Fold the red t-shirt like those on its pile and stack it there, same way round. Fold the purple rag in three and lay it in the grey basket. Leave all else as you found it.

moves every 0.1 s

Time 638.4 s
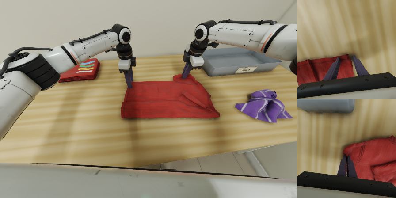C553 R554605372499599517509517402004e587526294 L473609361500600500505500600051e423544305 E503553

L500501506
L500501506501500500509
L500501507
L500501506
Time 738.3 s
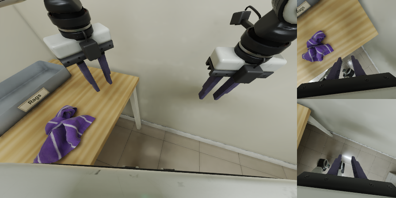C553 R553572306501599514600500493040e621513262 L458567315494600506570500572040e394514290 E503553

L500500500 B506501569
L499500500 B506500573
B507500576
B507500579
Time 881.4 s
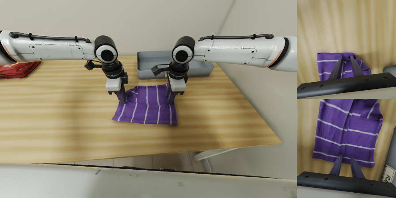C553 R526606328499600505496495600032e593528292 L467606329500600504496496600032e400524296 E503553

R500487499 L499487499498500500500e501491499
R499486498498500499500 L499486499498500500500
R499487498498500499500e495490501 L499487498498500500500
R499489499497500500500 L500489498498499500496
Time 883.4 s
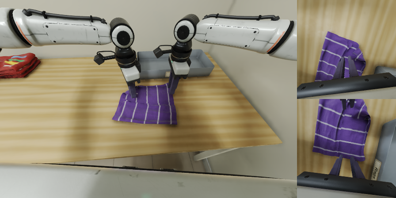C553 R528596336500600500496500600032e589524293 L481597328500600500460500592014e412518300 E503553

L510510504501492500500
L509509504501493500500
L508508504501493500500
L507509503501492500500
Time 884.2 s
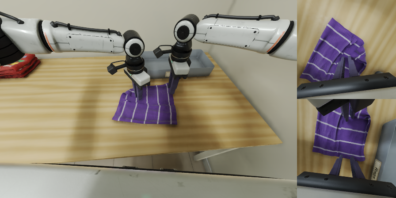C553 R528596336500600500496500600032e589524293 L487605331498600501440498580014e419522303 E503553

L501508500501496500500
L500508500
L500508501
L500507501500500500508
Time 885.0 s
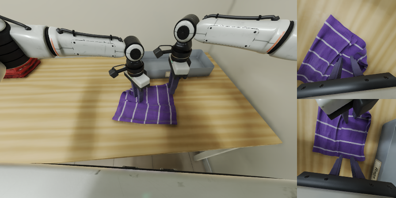C553 R528596336500600500496500600032e589524293 L486609332499600501438498578039e419524304 E503553

L497501503500500499500
L496502503499500500509
L496501504
L496501504500500500508
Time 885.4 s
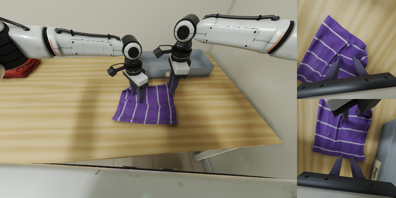C553 R528596336500600500496500600032e589524293 L484609334499600501438499578056e418525303 E503553

L496502504
L497501504500500500510e501497500
L496501504
L497501504500500500508
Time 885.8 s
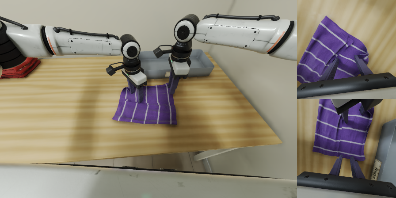C553 R528596336500600500496500600032e589524293 L483609335499600501438499578066e418524303 E503553

L496501504
L497501504500500500509
L497501504
L497501504500500500509
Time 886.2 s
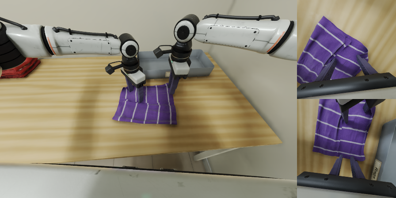C553 R528596336500600500496500600032e589524293 L482609337499600501438499578091e417524303 E503553

L496501504
L496501504500500500509
L496501504
L497501504500500500508
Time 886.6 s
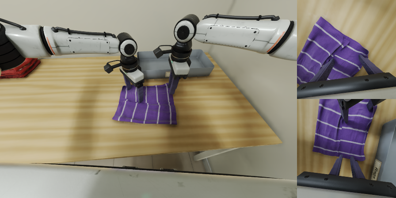C553 R528596336500600500496500600032e589524293 L480609339500600501438499578108e416525303 E503553

L497501504
L497501504500500500509
L496501504
L497501504500500500509
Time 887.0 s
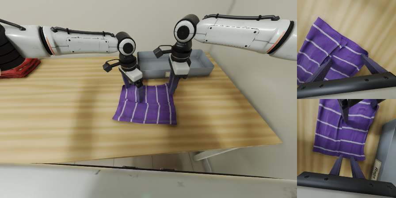C553 R528596336500600500496500600032e589524293 L479609341500600501438499578126e416525303 E503553

L497501504
L497501504
L498500503
L499497501
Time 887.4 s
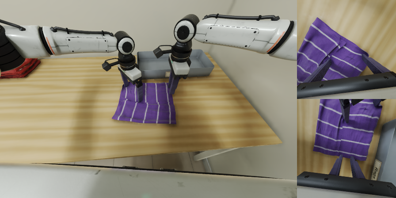C553 R528596336500600500496500600032e589524293 L478609342500600501438499578126e416525303 E503553

L500490500
L501483500
L501479500
L500480500
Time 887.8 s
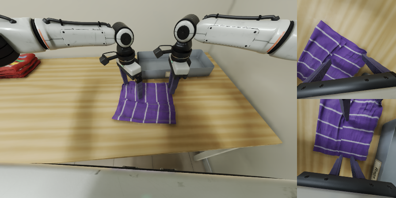C553 R528596336500600500496500600032e589524293 L478601342500600501438499578126e415523302 E503553

L500487500
hold
hold
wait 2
R499500507 L498498503500503500488
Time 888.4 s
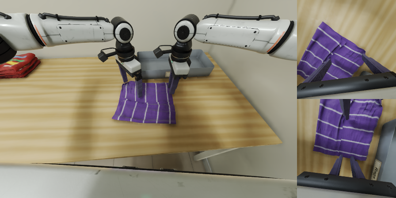C553 R528596336500600500496500600032e589524293 L478599342500600501438499578126e415521302 E503553

R498500513 L496496507499507500477
R497501515500501500500 L495495509499508500500e502497500
R497501515 L496496509500508500467
R497500514 L496497509501508500500
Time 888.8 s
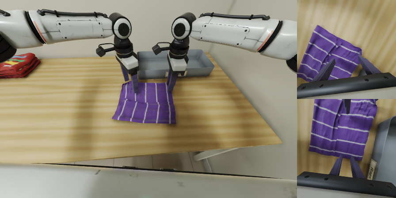C553 R527597342500600499497501600032e585525295 L476597345500600500447500585092e415521302 E503553

R498500514 L496498509500509500488
R498501513501501500500 L495499510500509500500
R498501513 L496499510500509500489
R498501512e489500504 L495500510500510500500
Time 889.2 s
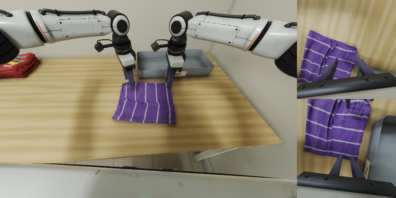C553 R526597348500600500498500600032e581526296 L474597349500600500459500591069e416522302 E503553

R498502511e490499503 L495501510500512500490
R498503511500501500500 L495502511500513500500
R499505511 L496502511500514500490
R499505511 L495502512501514500500
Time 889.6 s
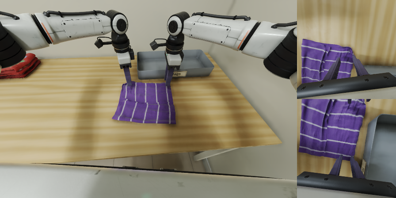C553 R525599353500600499499501600032e576527298 L472598354500600499478501598049e418524303 E503553

R499505510 L495503512501513500489
R498505509501501500500 L495504512500513500500
R499506508 L496505512500512500500
R500504505 L498503507500508500500
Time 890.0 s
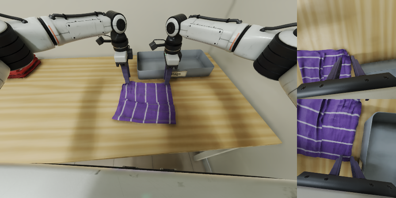C553 R525601357500600500500500600032e572529299 L470599359500600499498501600038e420526304 E503553

L499501502
hold
hold
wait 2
R500503500 L503504500
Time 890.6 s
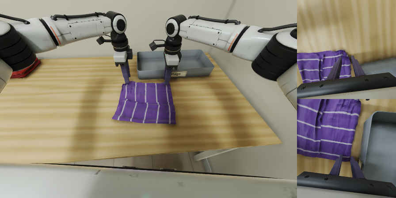C553 R525601357500600500500500600032e572529299 L470600360500600499500501600038e420526304 E503553

R500505499 L506508501
R500507499 L506510501
R500507500 L505509501
R500508500 L503509501
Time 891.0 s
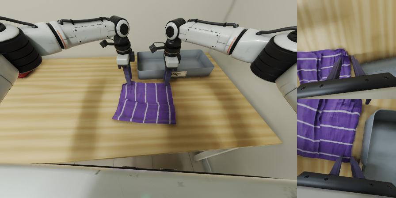C553 R525604357500600500500500600032e572531299 L472603360500600499500501600038e422528305 E503553

R500508499 L502510500e502501500
R500508499 L501510500
R500508500 L501508500
R500509500 L500509500
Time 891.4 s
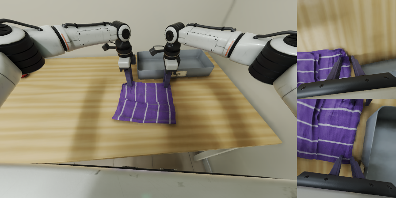C553 R525607357500600500500500600032e572532299 L473607360500600499500501600038e423529305 E503553

R500509500500500500496 L500509500501500500494
R500506499 L500505499
R500503498500500500490 L500502497500500500488
R500503498 L500502496
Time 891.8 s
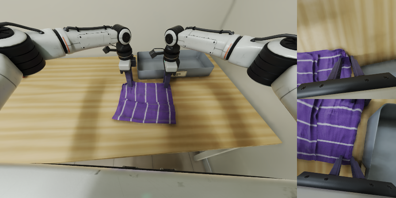C553 R525609357500600500500500600032e572533299 L473609360500600500500500600034e423530305 E503553

R500503498499500500493 L499502497500500500493
R500503497 L499502497
R500503497500500500497 L499502497500500500494
R500503497e502497500 L500502496
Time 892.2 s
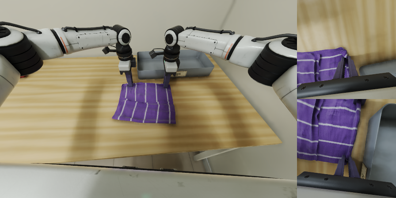C553 R525609356500600500500500600014e573533299 L473609358500600500500500600013e421530305 E503553

R500503497500500500493 L500502496499500500494
R500503496499500500493 L500502495499500500494
R500502495499500500495 L499501495
hold
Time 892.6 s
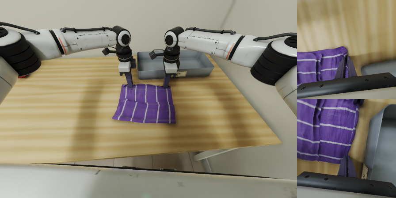C553 R525609355500600500500500600002e574532299 L473610357500600500500500600008e420530305 E503553

hold
hold
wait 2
R501499499 L500498499
R501495498 L500494499
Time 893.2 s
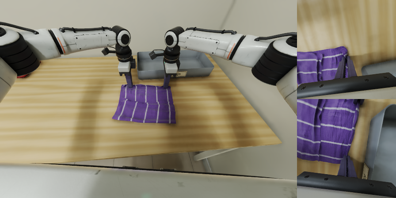C553 R525609354500600500500500600002e574532298 L473609356500600500500500600008e420530304 E503553

R500491498 L500490499
R500488497 L500488497
R500487496501500500500 L500487495501500500500
R500487494502500500500 L500487494502500500500
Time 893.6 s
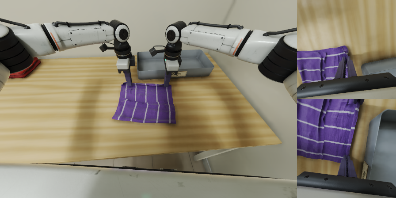C553 R525604352500600501500499600002e576530298 L473604354500600501500499600008e418527304 E503553

R500487491502501500500 L500486492503500500500
R500486489502501500500 L500486489503500500500
R500486487503500500500 L500486486503501500500
R500486485503500500500e514487494 L499486484503501500500e488487493
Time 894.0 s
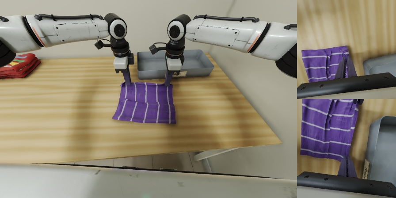C553 R525598347500600506501494600002e582526296 L473598349500600506501494600008e413523301 E503553

R500487481503500500500 L500487481503500500500
R500488479503500500500 L500488479503500500500
R500489477503501500500 L500489477502500500500
R500491475503501500500 L500490475502500500495
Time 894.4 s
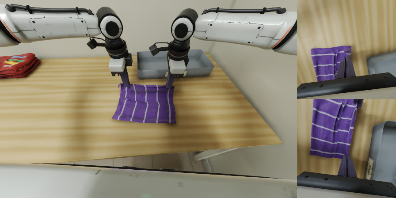C553 R525592338500599511502489599002e588521293 L472592340500599511501489599004e407518298 E503553

R500493473503500500500 L499492473503501500500
R500495472502500500500e511491493 L499494472503501500500
R500497472502500499500 L500497471503500500500
R500499473503501499500 L500500472503500500500
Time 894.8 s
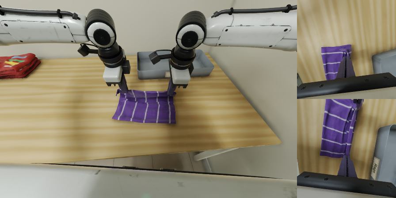C553 R524590325501599516502484599002e594517289 L472590327501599517502483599002e401516294 E503553

R500502473503500500500 L499502473502500500500e491495493
R501504475503500500500 L499504474502500500500
R500506476503500500500 L499506475503500500500
R500508478503501500500 L500508477503501500500
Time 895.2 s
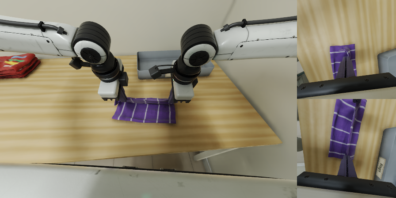C553 R524592314500598521502479598002e597517287 L472592316501598521502479598002e398514292 E503553

R500510481503501500500 L500509481503501500500
R500511483503500500500 L499510483503500500500
R500511486503500500500e498501501 L499511486503500501500
R500512488503500500500e498500501 L500512488503500501500
